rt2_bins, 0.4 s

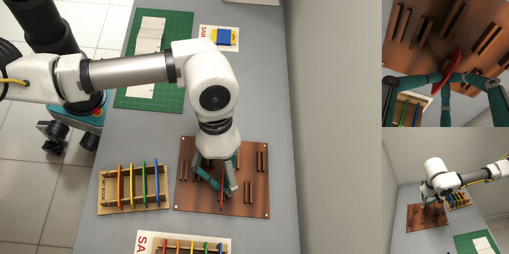R 676 -320 45, 26 -24 -94, 95 24 20, 5, tips 0 -11 200, 6 4 200, -7 4 200. Base. Camera 649 -512 698, -13 42 -90, 94 33 2

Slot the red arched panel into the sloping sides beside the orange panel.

0 128 128 128 128 128 128 210 128 153 116 96 110 110 156 112 110 128 128 128
